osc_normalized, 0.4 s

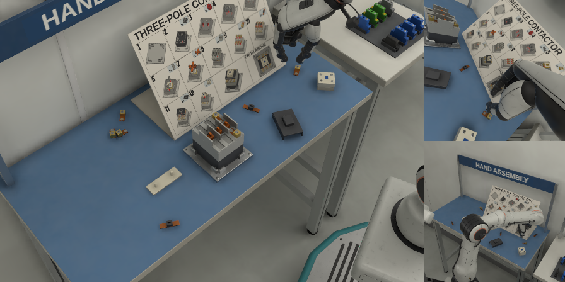R 530 -244 87, 0 2 -100, 95 32 1, 8, tips 22 45 176, 23 88 178, 8 62 105, -14 57 94, -30 55 85. Base. Camera 230 835 1115, 28 -55 -79, -89 -45 0

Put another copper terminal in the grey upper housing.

[-0.031, -0.305, -0.173, 0.001, 0.006, -0.210, 0.88, 0.000, 0.000, 0.000, 0.000, 0.000, 0.000, 0.000, 0.000, 0.000, 0.000, 0.000, 0.000, 0.000, 0.000, 0.000, 0.000, 0.000, 0.000]
